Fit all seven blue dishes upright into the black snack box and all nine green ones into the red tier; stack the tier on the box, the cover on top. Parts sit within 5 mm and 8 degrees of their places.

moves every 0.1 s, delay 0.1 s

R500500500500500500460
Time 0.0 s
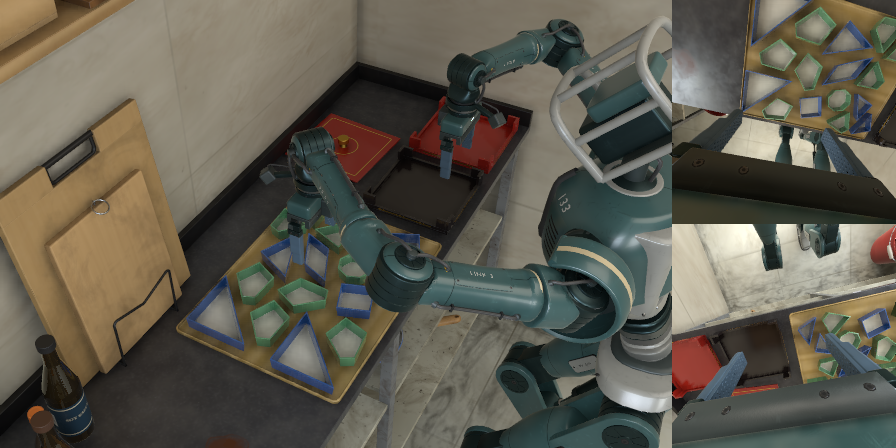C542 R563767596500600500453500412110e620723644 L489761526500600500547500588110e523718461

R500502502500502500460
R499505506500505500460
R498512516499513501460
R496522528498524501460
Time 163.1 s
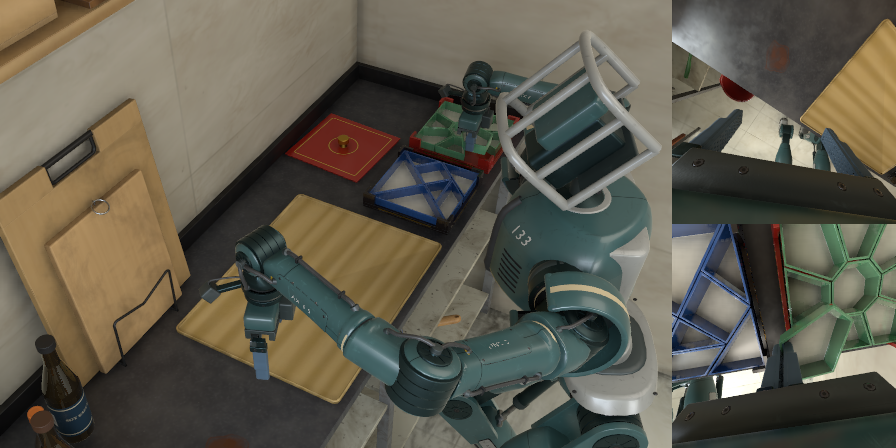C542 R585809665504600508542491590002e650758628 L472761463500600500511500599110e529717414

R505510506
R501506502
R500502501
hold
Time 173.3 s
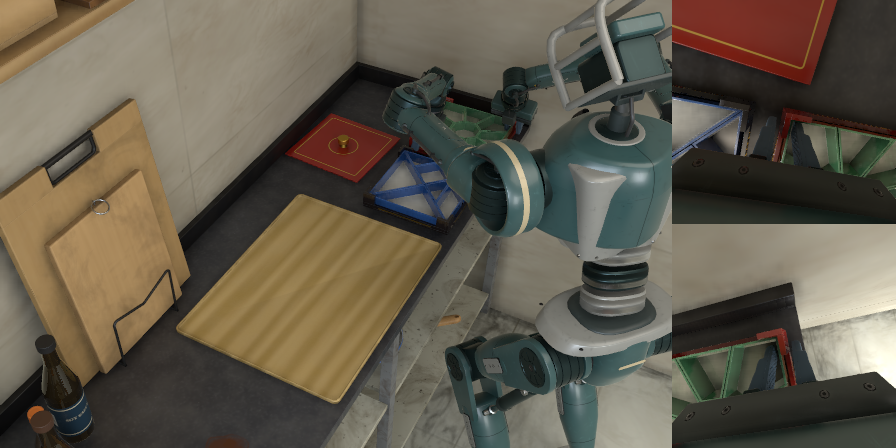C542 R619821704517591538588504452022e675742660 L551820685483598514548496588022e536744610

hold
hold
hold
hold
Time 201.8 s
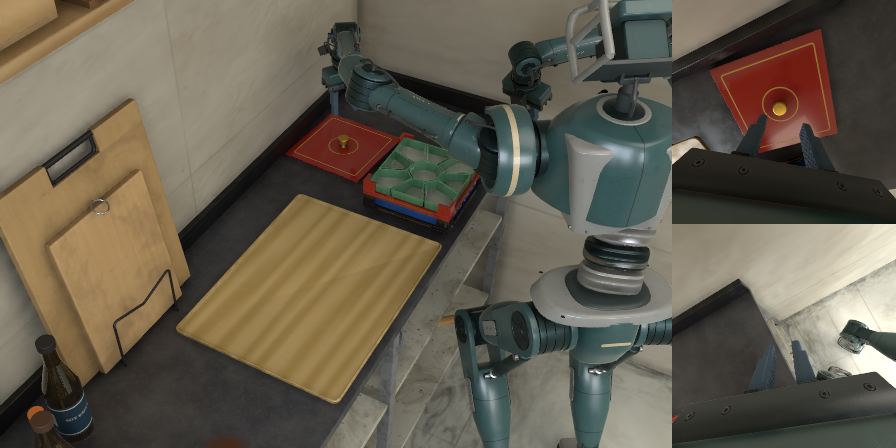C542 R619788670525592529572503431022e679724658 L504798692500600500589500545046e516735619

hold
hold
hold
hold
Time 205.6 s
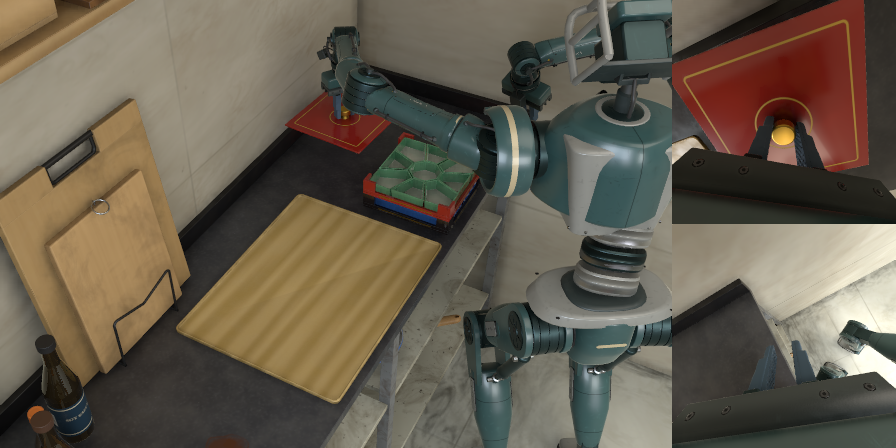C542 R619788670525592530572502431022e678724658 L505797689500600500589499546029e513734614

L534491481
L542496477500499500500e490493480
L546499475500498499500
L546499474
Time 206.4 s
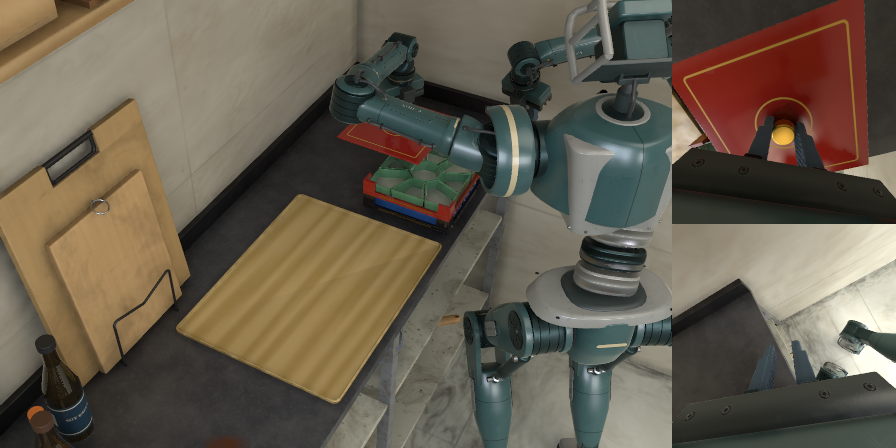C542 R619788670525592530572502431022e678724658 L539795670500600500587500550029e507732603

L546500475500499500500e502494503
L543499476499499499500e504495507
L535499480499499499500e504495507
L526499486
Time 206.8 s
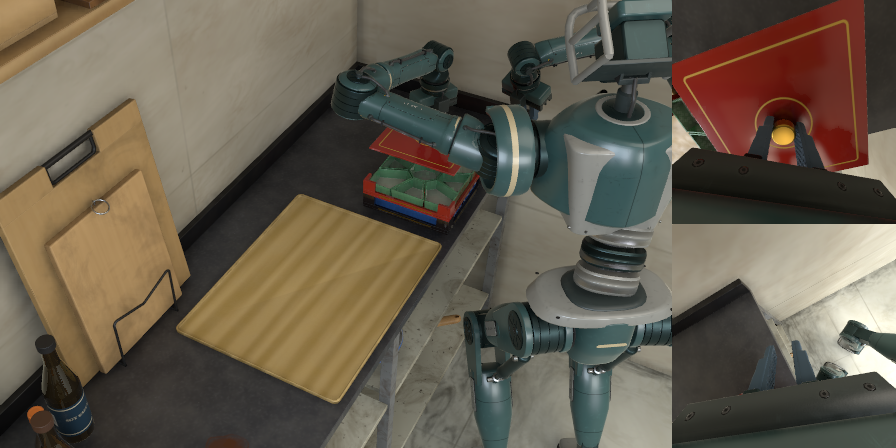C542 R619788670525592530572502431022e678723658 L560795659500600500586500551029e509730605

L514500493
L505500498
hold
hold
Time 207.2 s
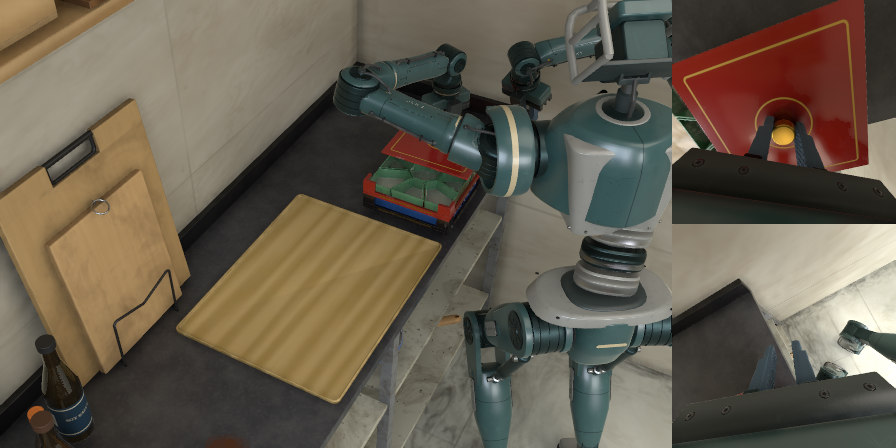C542 R619788670525592530572502431022e678724658 L563795657500600500586500552029e509729606

L500500500
hold
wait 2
L498499497
L495499492
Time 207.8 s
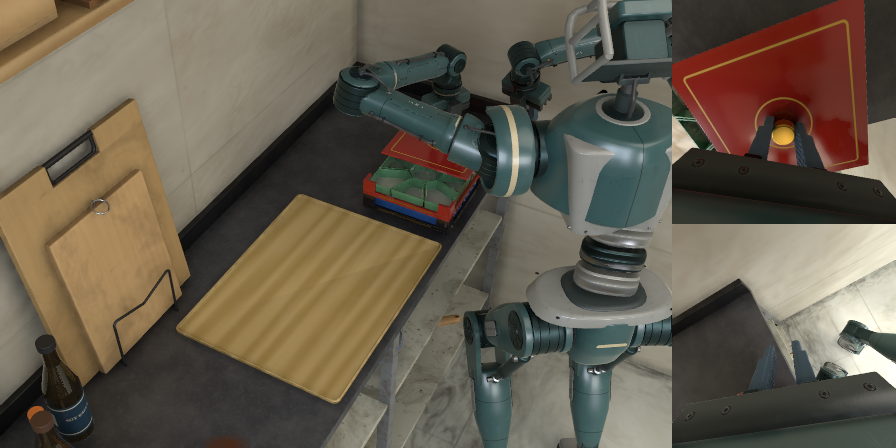C542 R619788670525592530572502431022e678724658 L563795657500600500586500551029e509729606

L488499481500499500500
L482501472
L479505468
L480509469499500500500
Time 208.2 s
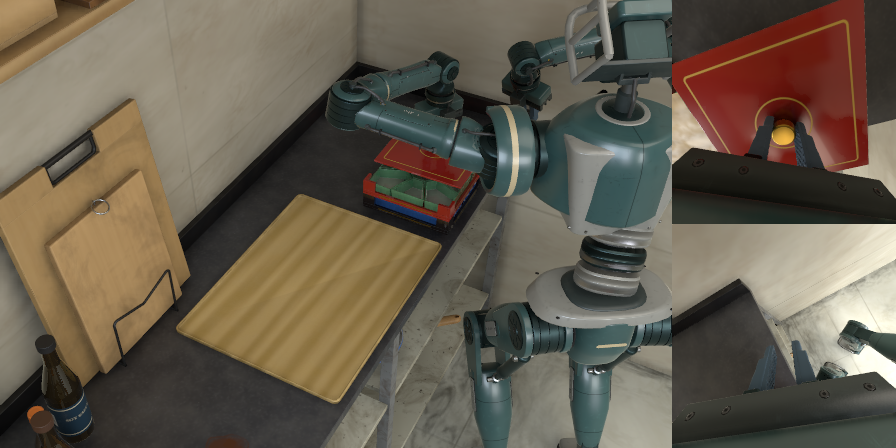C542 R619788670525592530572502431022e678724658 L557796648501600500585499552029e505732597

L487512479
L493512489
L498509496
L499507499
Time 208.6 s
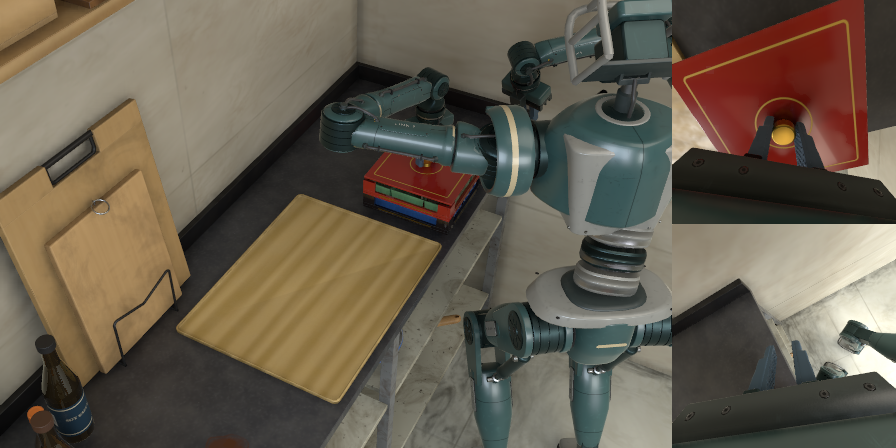C542 R619788670525592530572502431022e678724658 L552801640500600500585500552029e502738586

L500505500
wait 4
L500499500
hold
hold
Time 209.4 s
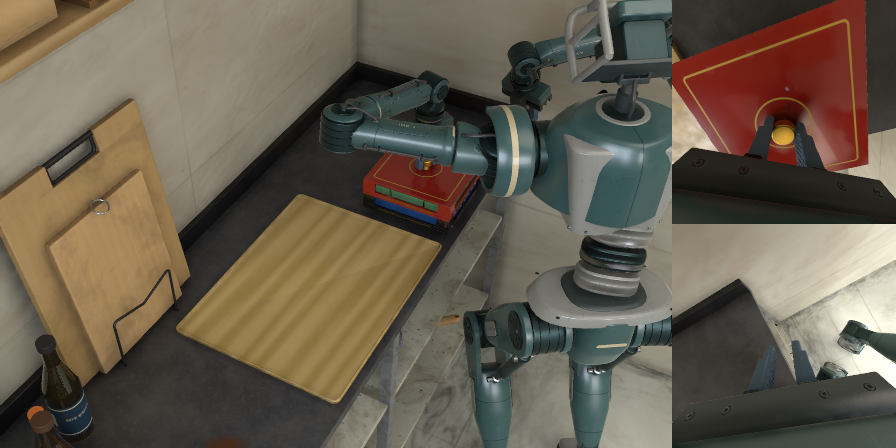C542 R619788670525592530572502431022e678724658 L552802640500600500585500552029e502738586

hold
L500500500500500500517
hold
hold
hold
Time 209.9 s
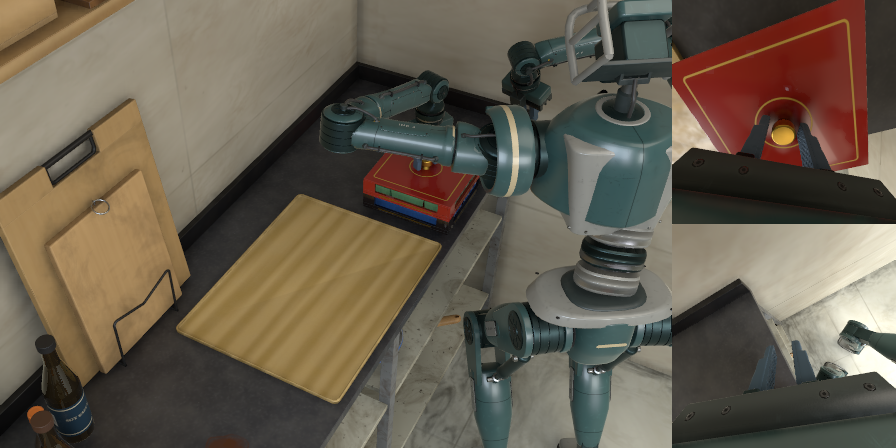C542 R619788670525592530572503431022e678724658 L552802640500600500585500552046e502738586

L500499500
L500495500
L500488500
L500478500
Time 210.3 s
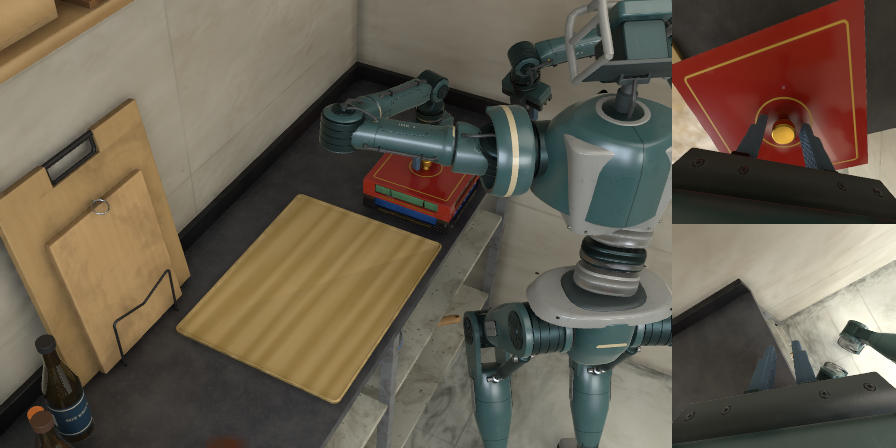C542 R619788670525592530572502431022e678724658 L552802640500600500585500552046e502738585

L500469500
L501466501
L500469501
L500478500
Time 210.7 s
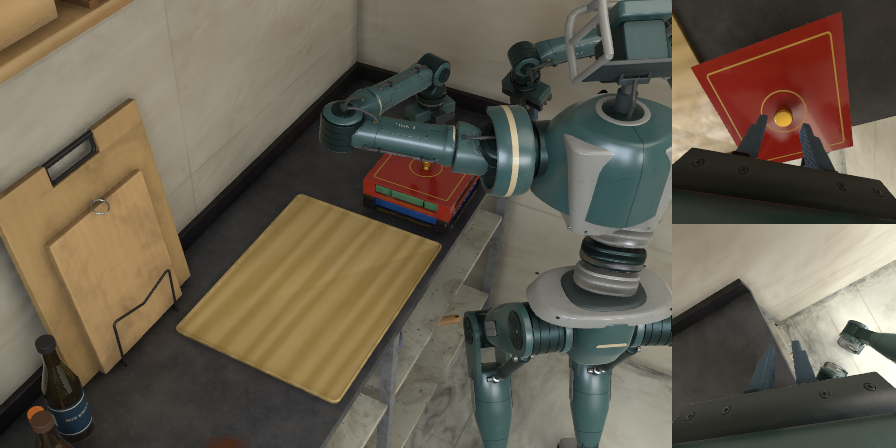C542 R619788670525592530572502431022e678724658 L552790640501600500585500552046e502736585

L500488500
L500495500
hold
hold
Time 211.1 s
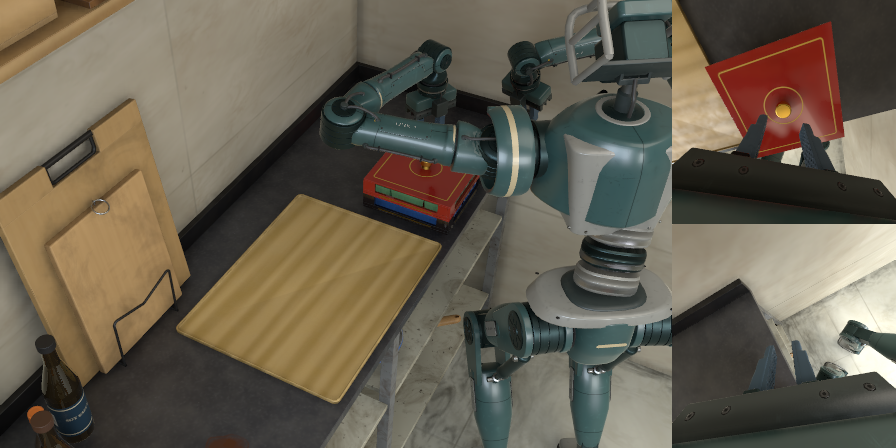C542 R619788670525592530572502431022e678724658 L552783640500600500585500552046e502735585

hold
hold
hold
hold
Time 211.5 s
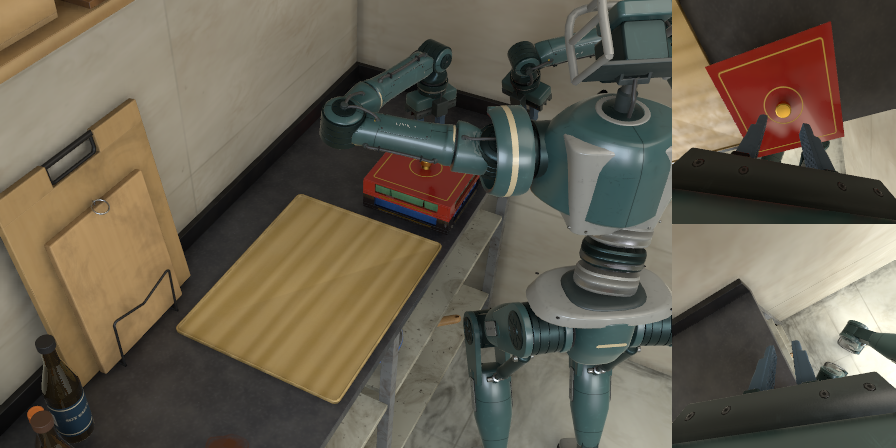C542 R619788670525592530572502431022e678724658 L552783640500600500585500552046e502735585

hold
hold
hold
hold
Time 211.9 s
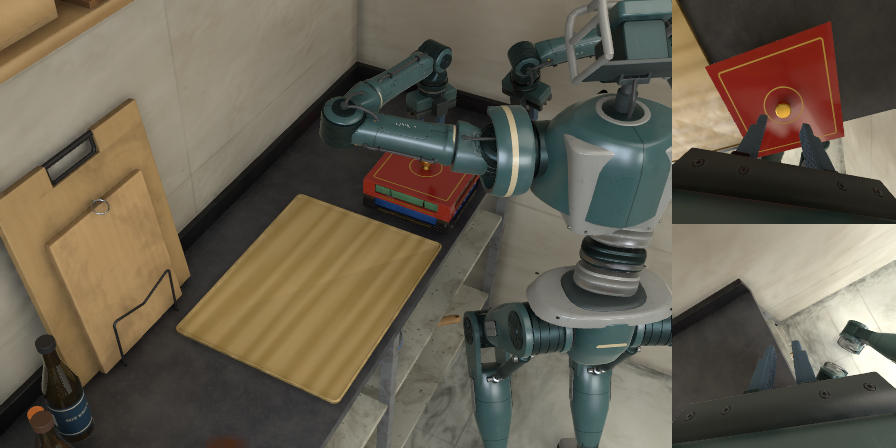C542 R619788670525592530572503431022e678724658 L552783640500600500585500552046e502735585

done
